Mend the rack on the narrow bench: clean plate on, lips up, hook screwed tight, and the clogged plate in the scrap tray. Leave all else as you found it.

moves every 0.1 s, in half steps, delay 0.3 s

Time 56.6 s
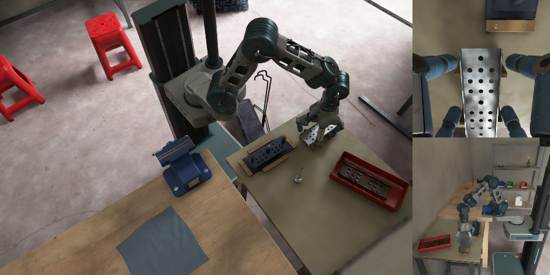C558 R586735392499600500523500597095t500443658i558500658m500557657r443500657e527633408

Rt500512500i488500500m500489500r512500500
hold
Rt500503499i494500499m500494499r506500500
Rt500511497i480500495m500480495r519500496
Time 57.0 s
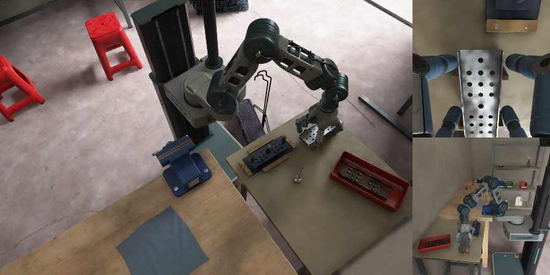C558 R586736392500600500523500597091t500445658i556500658m500555658r445500657e527633408

Rt500523492i463500487m500463487r536500488
Rt500530489i455500481m500454481r545500481
Rt500529491i456500482m500456482
Rt500527492i458500483r542500483
Rt500526492m500458483
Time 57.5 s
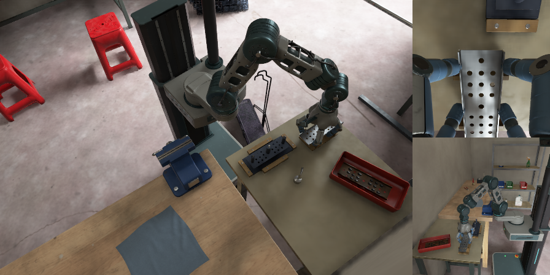C558 R586736392500600500523500597078t500452656i549500657m500549657r452500657e527633408

Rt500525492i459500484r540500484
Rm500459484
R500496500
R500480500t500524493i460500485r539500485
R497458499
R491432496
R476422491
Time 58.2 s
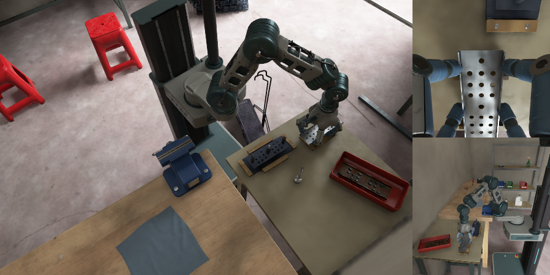C558 R586734392499600500523500597077t500452656i549500657m500548657r452500657e526632408

R440442478
R407470468
R390490462502502499500
R390496462
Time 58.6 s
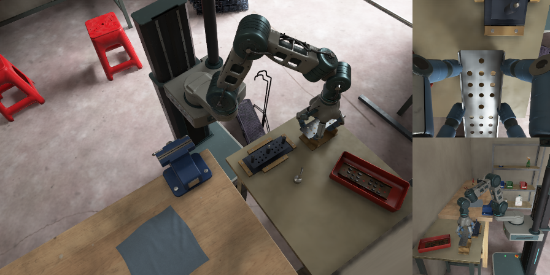C558 R580721390500600499523501597077t500452656i549500657m500548657r452500657e516629409

R390498462i461500485m500460485
R389498460
R390498462
R394500464
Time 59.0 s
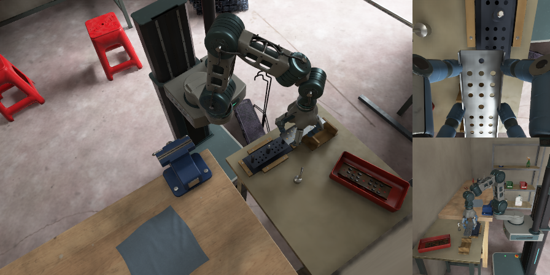C558 R557720382501600500524500597077t500452656i549500657m500548657r452500657e496626408

R411506470
R435516479
R467526488
R487530494
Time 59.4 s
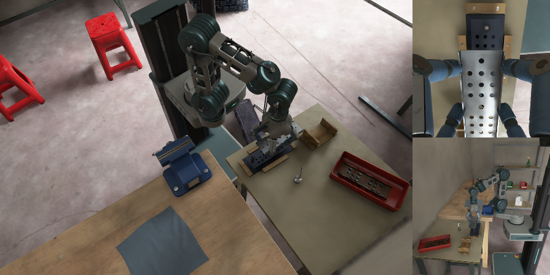C558 R536720374501600500524500597077t500452656i549500657m500548657r452500657e480625410

R496520498
R497508499
hold
R500498500500502500500
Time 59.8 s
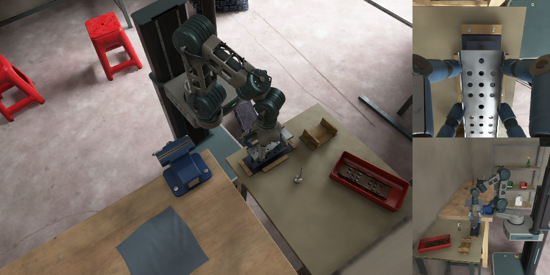C558 R531726372500600500524500597077t500452656i549500657m500548657r452500657e479625409

hold
hold
R500506500500498500500
R500512500
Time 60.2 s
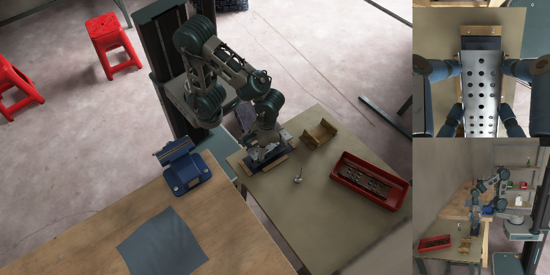C558 R531726372500600500525500597077t500452656i549500657m500548657r452500657e479625409

R500514500
R500510500
hold
hold
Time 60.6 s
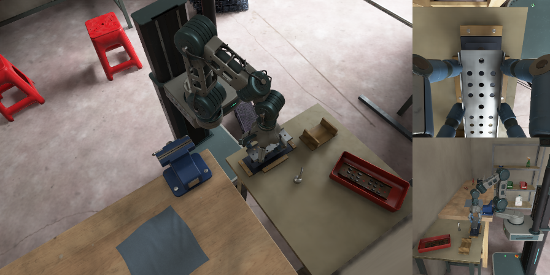C558 R531728372500600500524500597077t500452656i549500657m500548657r452500657e481625408

hold
R500508500
R500516500t500518496i470500491m500469490r530500490
R500514500t500506499i489500498m500489498r511500498
Rt500499500i501500500m500501500r499500500
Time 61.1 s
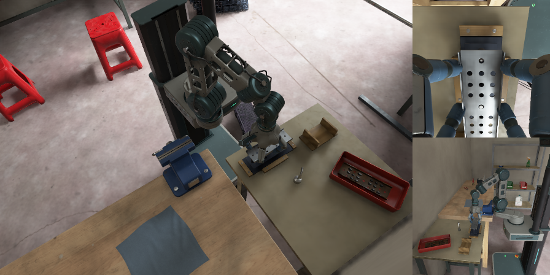C558 R531729372500600500524500597077t500452656i549500657m500548657r452500657e481625407

Rt500497500i503500500m500503500r497500500
Rt500496500i505500500m500505500r496500500
Rt500493500i506500500m500506500r493500500
Rt500493500i506500500m500506500r493500500
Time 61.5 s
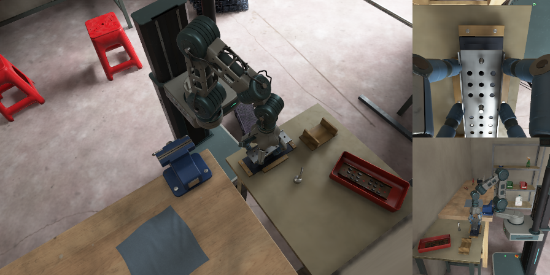C558 R531731372500600500524500597082t500450656i551500657m500551657r450500657e482625407

Rt500496501i503500500m500504500r495500500
R500488500t500499501m500501500r499500500
R500466500t500501501
R506444494500496500500t500512500i488500500m500488500r512500500
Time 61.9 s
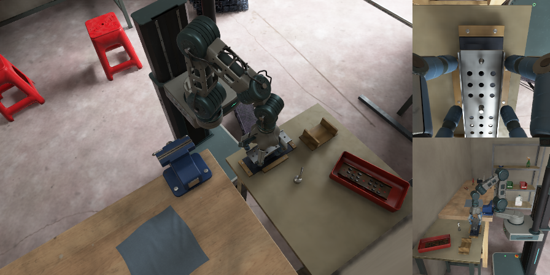C558 R531731372500600500524500597095t500443657i557500657m500557657r443500657e482625407

R514432489500490500500t500512500
R534444472500476500500t500512500i488500500m500488500r512500500
R560474452501458502500t500511500i488500500m500488500r511500500
R579498438501444502500t500504499i495500499m500495499r505500499
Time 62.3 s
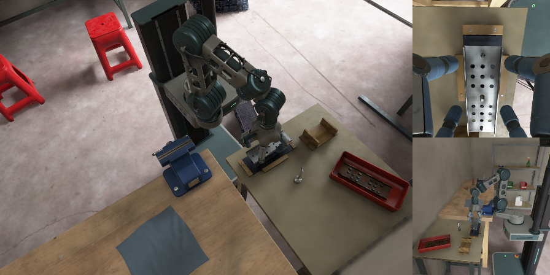C558 R532721371500600500521500598079t500451657i549500657m500549657r450500657e479625409

R586506433500440500500t500513496i480500494m500480494r520500494
R584504434499442498500t500503500i497500500m500497500r504500500
R579504438499444498500t500499501i501500501m500501501r499500501
R570506446499452498500t500507499i489500498m500489498r510500498
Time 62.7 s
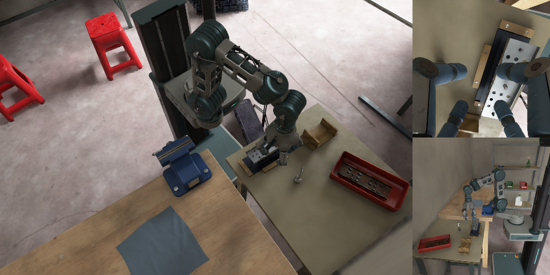C558 R547718360500600501485499599058t500461656i538500656m500538656r461500656e493627399

R553504460499464498500t500500501i501500501m500501501r499500501
R532502476497478499500t500507498i489500497m500489497r511500497
R514500489497490499500t500495502i508500503m500508503r493500503
R505500497499496498500i507500502m500507502
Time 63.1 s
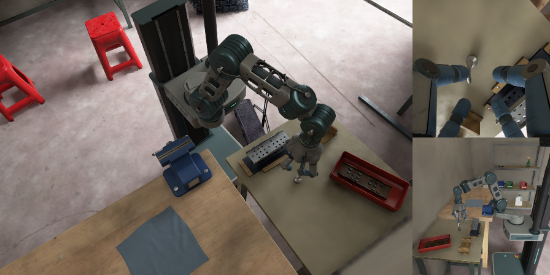C558 R561718349499600501453499588043t500468656i529500655m500529655r470500655e506632390

hold
R499500498r496500501
Rt500499500
hold
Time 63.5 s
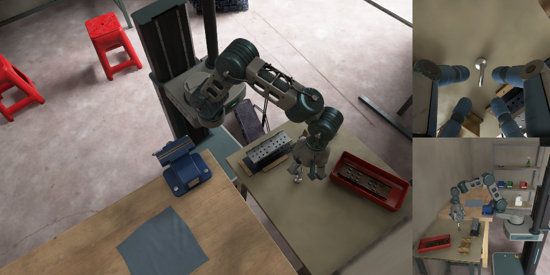C558 R563719347500600500448500586053t500464658i536500657m500536657r464500657e508633389

R500504500
R500528500
R500556500
R501580497
R502590499t500505500i495500500m500495500r505500500
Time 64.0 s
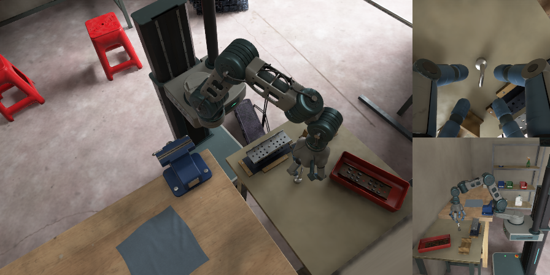C558 R563721347500600500448500586056t500463658i537500657m500537657r463500658e508633389

R500578500t500505498i494500498m500494498r507500498
R498560501t500504500i496500500m500496500r504500500
R498546501t500506498i492500497m500492497r509500497
R500540500t500500501i500500501m500500501r500500501
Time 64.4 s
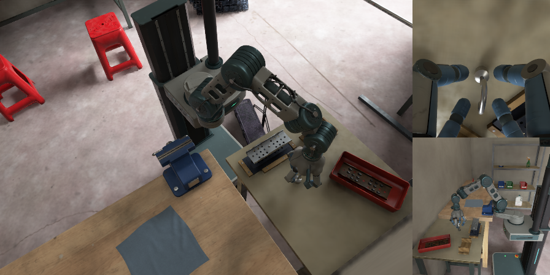C558 R563738347499600501448499586049t500466657i534500657m500534657r466500657e513637385

R502524499t500504499i493500498m500493498r508500498
Rt500498501i503500502m500503502r496500501
R498500501r497500501
Rt500504501i498500502m500498502r503500502
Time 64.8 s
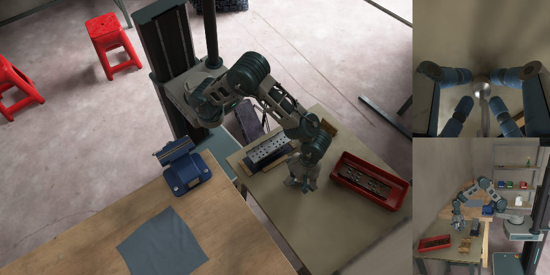C558 R563746347500600500448499586042t500469657i530500656m500530656r471500657e516640383

Rt500511501i489500501m500490501r510500501
Rt500509500i491500500m500491500r508500500
Rt500505498i491500497m500491497r508500497
Rt500503500i496500500m500496500r503500500
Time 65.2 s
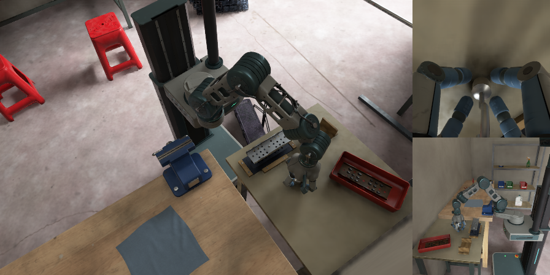C558 R563746347500600500449500586036t500473658i528500658m500528658r473500658e516640383

Rt500506498i491500497m500491497r509500497
Rt500512495i483500492m500483492r517500492
Rt500516491i475500486m500475486r525500486
Rt500513493i479500488m500479488r521500488
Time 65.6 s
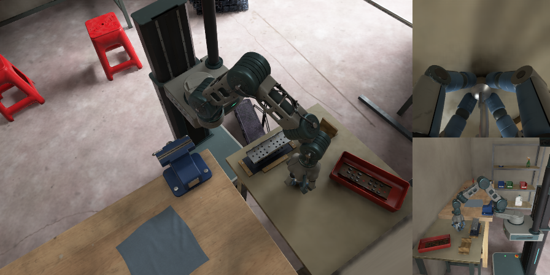C558 R563746347500600500449500586025t500479658i522500658m500522658r478500658e516640383

Rt500512494i481500489m500480489r519500489
Ri480500489m500479489r520500489
Rt500513494i478500488m500478488r522500488
Rt500514493i477500487m500476487r523500488
Rr523500487
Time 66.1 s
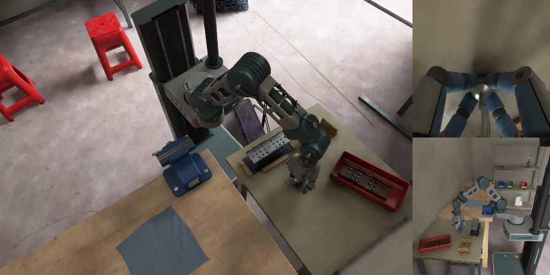C558 R563746347500600500449500586022t500480656i520500657m500521657r479500657e516640383

R500490500
R500474500
R500454500
R500434500
R498416504
R490406511
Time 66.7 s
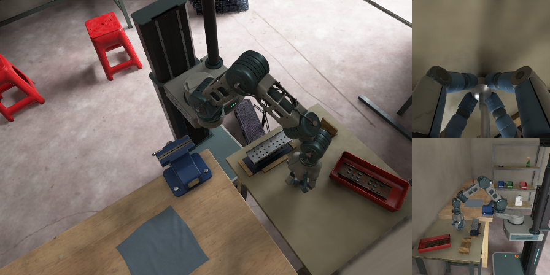C558 R563741347500600500449500586022t500480656i520500657m500521657r479500657e514638384

R474418530
R455442553
R442468570
R436484579
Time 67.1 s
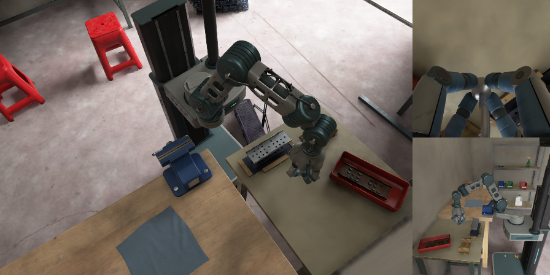C558 R561723350500600500448500586022t500480656i520500657m500521657r479500657e506632390

R434494580
R435496577
R445500567
R460510550
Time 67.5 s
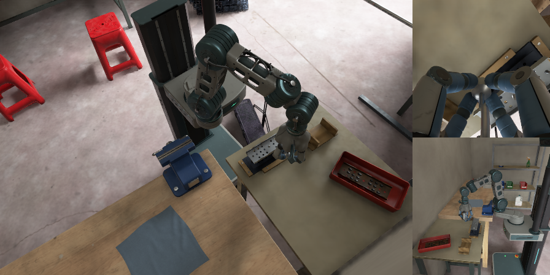C558 R548719365501600499449501586022t500480656i520500657m500521657r479500657e491626401

R477520531
R488526515
R496522505
R498514501
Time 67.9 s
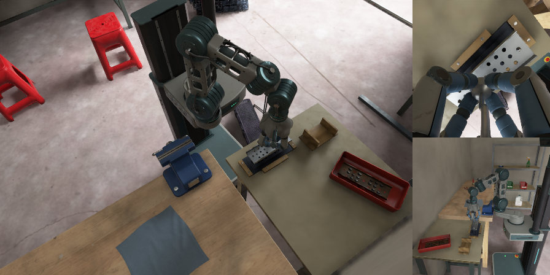C558 R539721376500600500449500586022t500480656i520500657m500521657r479500657e481625407

hold
hold
hold
R499504498
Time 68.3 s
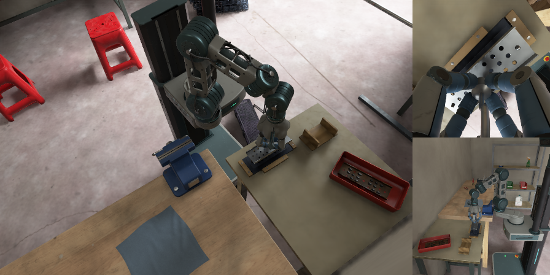C558 R538724377500600500449500586022t500480656i520500657m500521657r479500657e482625406

R499510498
R499512498
R500510500
hold
hold
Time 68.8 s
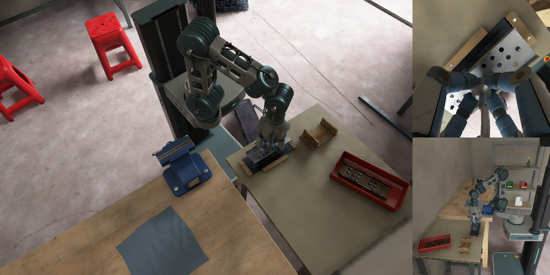C558 R538726376500600500449500586022t500480656i520500657m500521657r479500657e483625406

hold
R500502500
R500504500500508500500
R500504500500546500500
R500502500500586500500
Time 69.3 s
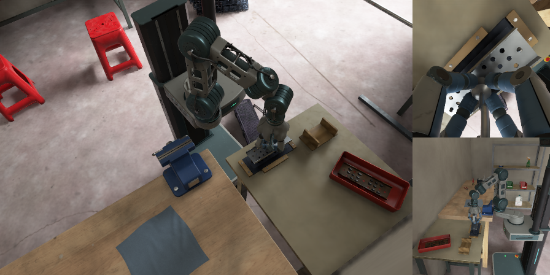C558 R538727376500600500449500586022t500480656i520500657m500521657r479500657e483625405

R500502500500608500500
R501502502498614501500i477501487m500475486
R501502502498614501500
R500502500500612500500
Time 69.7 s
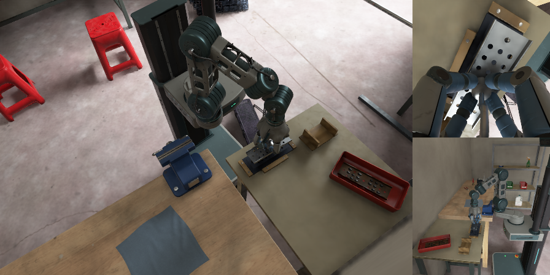C558 R538727376500600500497500600022t500480656i520500657m500521657r480500657e484625407

R500502500500612500500
R502502499500614500500
R502502499500614500500
R502502499500614500500
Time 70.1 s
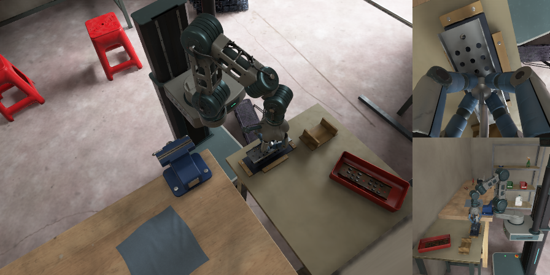C558 R538727376500600500570500571022t500480656i520500657m500521657r480500657e485625410

R502502499500614500500
R502502499500614500500i476501486r523501487
R502502499500614500500
R502502499500614500500
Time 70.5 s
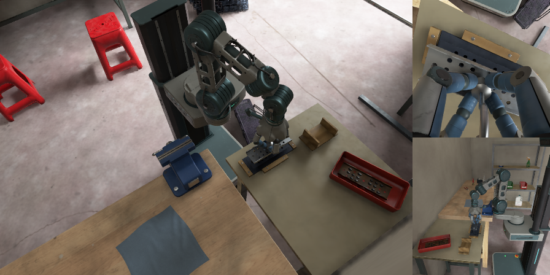C558 R538727377500600500600500497022t500480656i520500657m500521657r480500657e488625413

R502502499500614500500
R502502499500612500500
R502502499500612500500
R502502499500614500500
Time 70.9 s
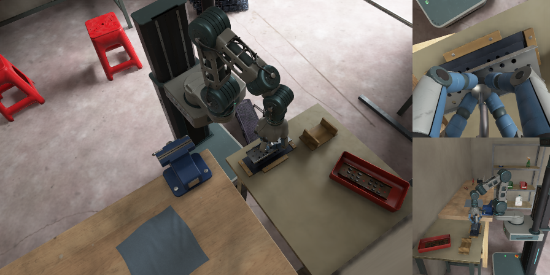C558 R538727377500600500566500425022t500480656i520500657m500521657r480500657e491626417

R502502499500614500500
R500502500500614500500
R499502498500614500500
R500502500500614500500
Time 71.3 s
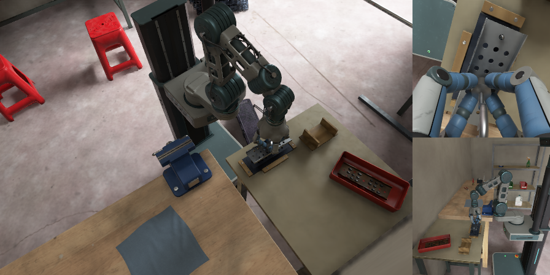C558 R538727377500600500492500400022t500480656i520500657m500521657r480500657e495626422

R500502500500614500500e517498513
R500502500500614500500
R500502500500612500500
R500500500498604501500t500511495i482501490m500481490r518501491
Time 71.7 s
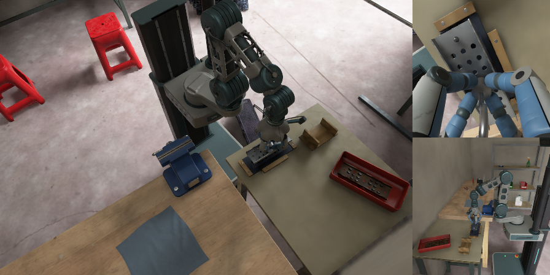C558 R538727377500600500422500438022t500480656i520500657m500521657r480500657e500625425

R500484500500566500500t500504498i494500497m500493497r506500497
R500468500500524500500t500499500i501500500m500501500r499500500
R499468498500500500500t500497500i503500500m500503500r497500500
R500482500500486500500t500494500i505500500m500505500r495500500
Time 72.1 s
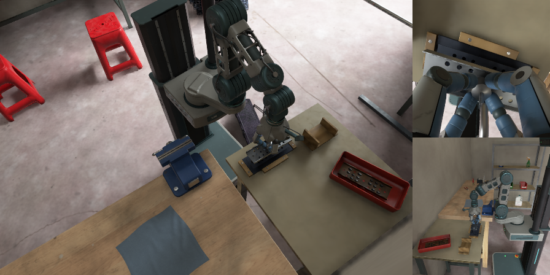C558 R538727377500600501400500501023t500480657i521500657m500521657r479500657e503625428

R502500499500452500500t500493500i507500500m500506500r494500500
R500502500500414500500t500495500i505500500m500505500r495500500
R498500501500394500500t500497501
R499500498500392500500i502500501r498500501
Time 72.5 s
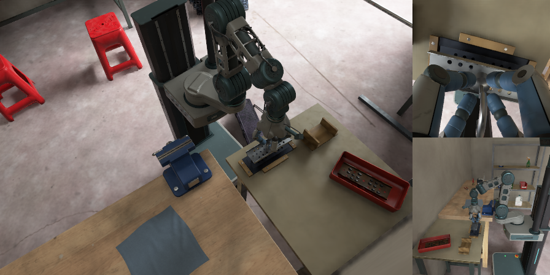C558 R539723376500600500401500488032t500475656i525500657m500526657r475500657e501625429

R499500498500392500500
R500500500500392500500
R500500500500392500500
R500500500500392500500t500505500i495500500m500495500r505500500
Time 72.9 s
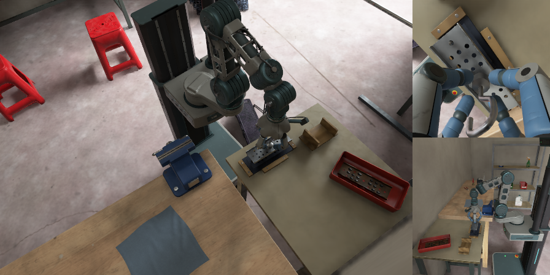C558 R538723376500600500437500422038t500472657i528500657m500528657r472500657e497626426

R500500500502392499500
R500500500502392499500t500505500i494500500r506500500
R499500498500392500500t500505500i494500500m500495500r505500500
R500500500500392500500t500502499i497500499m500497499r503500499
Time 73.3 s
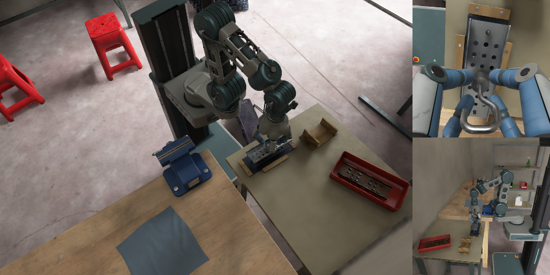C558 R538723377500600500511500401031t500475657i526500658m500525657r475500658e493626423

R500500500500392500500t500507497i489500495m500489496r511500495
R500500500500392500500t500503499i495500498m500496499r505500498
R500500500500392500500t500507497i489500495m500490495r511500495
R500500500500392500500t500510495i485500492m500486492r515500492
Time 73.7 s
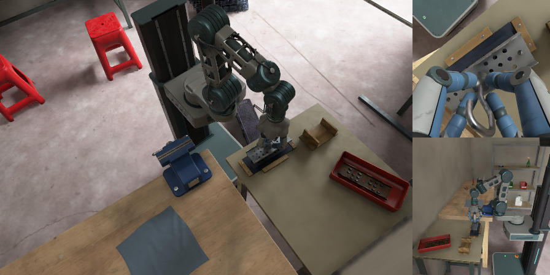C558 R538723377500600500578500437021t500480656i520500657m500520656r480500657e489626418

R499500498500392500500t500499501i501500501m500500501r499500501
R499500498500392500500t500494504i509500505m500508505r491500505
R500498500500392500500t500491505i511500505m500511506r488500506
R500500500500392500500t500495502m500507503r492500503
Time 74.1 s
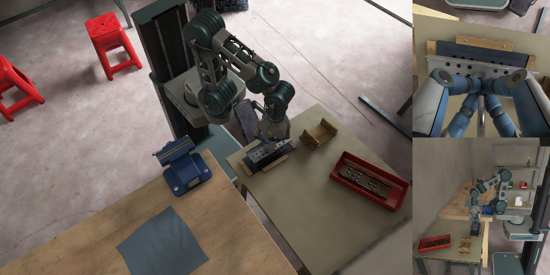C558 R538723377500600500599500511005t500488653i511500653m500511652r489500653e486625414

R500500500500392500500t500499500i503500501r498500501
R500500500500392500500t500506500i495500500m500495500r506500500
R500500500500392500500t500505500r506500500
R498500501500392500500t500505500i494500500r506500500
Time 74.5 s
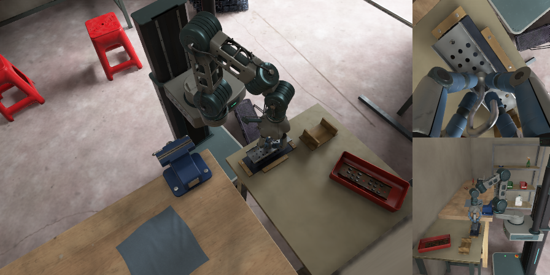C558 R538723376500600500563500578022t500479658i521500658m500521658r479500658e483625410

R500500500500392500500t500506500i494500500m500495500r506500500
R500500500500392500500i494500500m500495500r506500500
R500500500500392500500t500506500i494500500m500495500r506500500
R500498500500398500500t500506500i494500500m500494500r506500500
